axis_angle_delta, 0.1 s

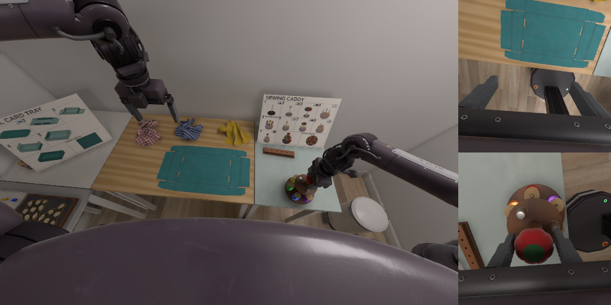R 392 -353 165, 2 -1 -100, -99 16 -2, 57. L 462 248 463, 0 0 -100, 0 -100 0, 110. Base. Camera 124 2 821, 52 3 -85, 5 -100 0

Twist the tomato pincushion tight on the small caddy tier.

right position: 0.0 0.0 0.0; rotation: -0.03 0.03 1.00 17.0; gripper: 1.7
left position: 0.0 0.0 0.0; rotation: -0.95 0.30 -0.09 0.1
base: 0.0 0.0 0.0
